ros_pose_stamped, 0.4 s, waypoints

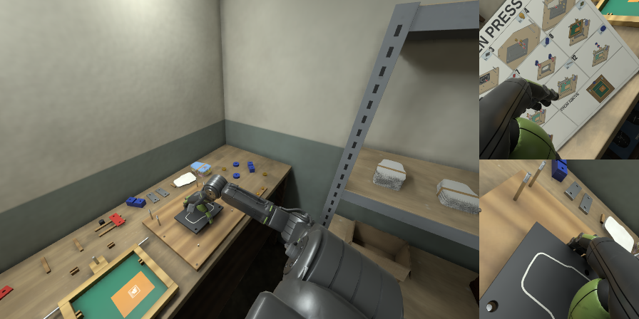R 508 -386 834, 0 -2 -100, 100 2 0, 96, tips 17 -24 116, 21 120 114, 4 119 117, -13 118 115, -28 113 96. L 331 357 969, -1 -1 -100, -91 42 0, 96, tips 15 12 123, 21 -106 124, 4 -106 125, -13 -107 122, -28 -104 102. Base. Head -54 31. Camera 74 -73 1418, 50 -69 -52, -81 -58 0
right_pose: {position: {x: 0.5084, y: -0.3863, z: 0.8342}, orientation: {x: 0.699, y: 0.715, z: -0.009, w: 0.006}}
right_gripper: {position: 0.0960}
right_thumb: {thumb_x: 0.0168, thumb_y: -0.0236, thumb_z: 0.1160}
right_index: {index_x: 0.0208, index_y: 0.1200, index_z: 0.1145}
right_middle: {middle_x: 0.0036, middle_y: 0.1190, middle_z: 0.1171}
right_ring: {ring_x: -0.0126, ring_y: 0.1181, ring_z: 0.1155}
right_little: {little_x: -0.0284, little_y: 0.1131, little_z: 0.0957}
left_pose: {position: {x: 0.3311, y: 0.3572, z: 0.9689}, orientation: {x: 0.539, y: -0.843, z: 0.001, w: 0.004}}
left_gripper: {position: 0.0960}
left_thumb: {thumb_x: 0.0150, thumb_y: 0.0120, thumb_z: 0.1231}
left_index: {index_x: 0.0211, index_y: -0.1056, index_z: 0.1242}
left_middle: {middle_x: 0.0040, middle_y: -0.1062, middle_z: 0.1253}
left_ring: {ring_x: -0.0126, ring_y: -0.1069, ring_z: 0.1215}
left_little: {little_x: -0.0282, little_y: -0.1044, little_z: 0.1022}
base: {forward: 0.0000, left: 0.0000, turn_left: 0.000}
head: {pan: -0.949, tilt: 0.549}

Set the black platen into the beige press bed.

right_pose: {position: {x: 0.5079, y: -0.3861, z: 0.8253}, orientation: {x: 0.698, y: 0.716, z: -0.009, w: 0.005}}
right_thumb: {thumb_x: 0.0138, thumb_y: -0.0086, thumb_z: 0.1220}
right_index: {index_x: 0.0209, index_y: 0.1151, index_z: 0.1168}
right_middle: {middle_x: 0.0036, middle_y: 0.1150, middle_z: 0.1184}
right_ring: {ring_x: -0.0125, ring_y: 0.1083, ring_z: 0.1192}
left_pose: {position: {x: 0.3307, y: 0.3571, z: 0.9691}, orientation: {x: 0.539, y: -0.843, z: 0.001, w: 0.003}}
base: {forward: 0.0002, left: 0.0007, turn_left: 0.000}
